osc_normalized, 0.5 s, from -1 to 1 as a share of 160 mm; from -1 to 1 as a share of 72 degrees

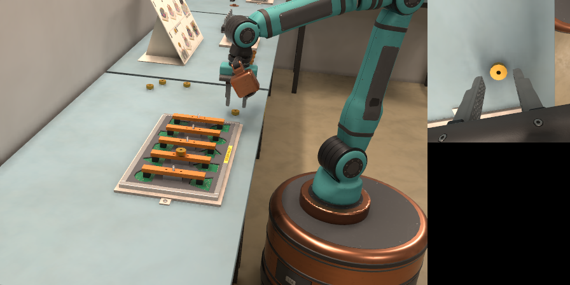R 459 171 43, 0 0 -100, -100 8 0, 40. Camera 462 1683 647, 4 -90 -44, -100 -7 6

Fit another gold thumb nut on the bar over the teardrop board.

[-0.006, -0.009, -0.125, 0.000, 0.000, -0.007, 0.27]
